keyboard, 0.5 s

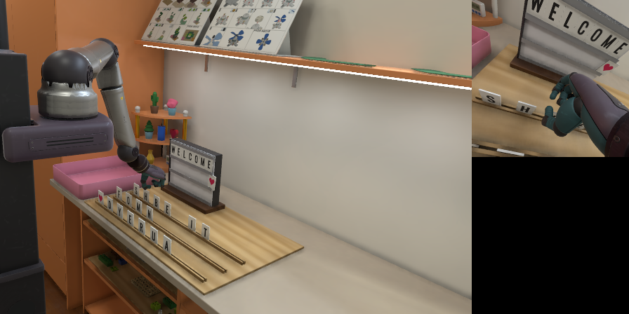R -286 609 1533, -7 97 25, 81 -9 58, 6, tips 18 32 106, 18 63 108, 7 44 74, -10 40 66, -21 39 60. Base. Camera 696, 2 28 96, 100 -8 0

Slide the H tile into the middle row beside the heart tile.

> a7 f14 w8
